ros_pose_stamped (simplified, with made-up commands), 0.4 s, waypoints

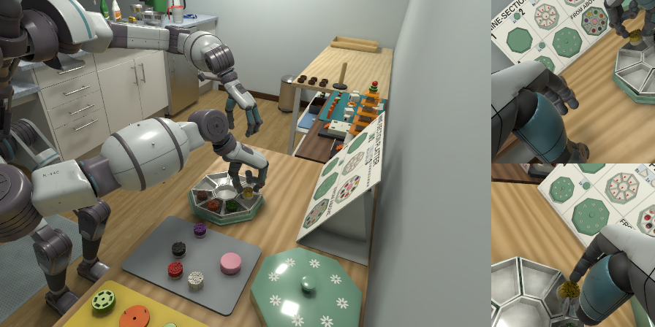R 815 111 79, 1 1 -100, 86 50 1, 15, tips 21 33 153, 23 81 154, 9 55 83. L 677 357 136, -1 0 -100, -98 17 1, 59, tips 21 -18 153, 33 -98 154, 9 -98 154. Base. Camera 1071 -577 647, -31 78 -55, 92 39 5
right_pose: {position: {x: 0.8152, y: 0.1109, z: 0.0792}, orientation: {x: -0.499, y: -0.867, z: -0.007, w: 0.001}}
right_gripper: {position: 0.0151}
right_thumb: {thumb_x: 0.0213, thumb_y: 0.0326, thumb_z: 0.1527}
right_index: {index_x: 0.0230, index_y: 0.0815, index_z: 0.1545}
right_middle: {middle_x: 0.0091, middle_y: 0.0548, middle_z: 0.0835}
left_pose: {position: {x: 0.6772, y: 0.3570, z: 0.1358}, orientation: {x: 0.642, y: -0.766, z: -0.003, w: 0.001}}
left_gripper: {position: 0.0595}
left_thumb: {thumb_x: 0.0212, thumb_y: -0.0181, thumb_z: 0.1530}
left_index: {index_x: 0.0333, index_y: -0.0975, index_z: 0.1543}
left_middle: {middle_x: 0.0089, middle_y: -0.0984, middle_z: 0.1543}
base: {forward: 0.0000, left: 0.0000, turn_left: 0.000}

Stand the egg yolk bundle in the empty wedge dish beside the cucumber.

right_pose: {position: {x: 0.8142, y: 0.1083, z: 0.0569}, orientation: {x: -0.503, y: -0.864, z: -0.007, w: 0.001}}
right_gripper: {position: 0.0003}
right_thumb: {thumb_x: 0.0223, thumb_y: 0.0357, thumb_z: 0.1523}
right_index: {index_x: 0.0237, index_y: 0.0776, index_z: 0.1540}
left_pose: {position: {x: 0.6772, y: 0.3569, z: 0.1358}, orientation: {x: 0.642, y: -0.766, z: -0.003, w: 0.001}}
left_gripper: {position: 0.0598}
left_thumb: {thumb_x: 0.0213, thumb_y: -0.0178, thumb_z: 0.1531}
left_index: {index_x: 0.0333, index_y: -0.0977, index_z: 0.1543}
left_middle: {middle_x: 0.0089, middle_y: -0.0985, middle_z: 0.1543}
base: {forward: 0.0002, left: 0.0000, turn_left: 0.000}
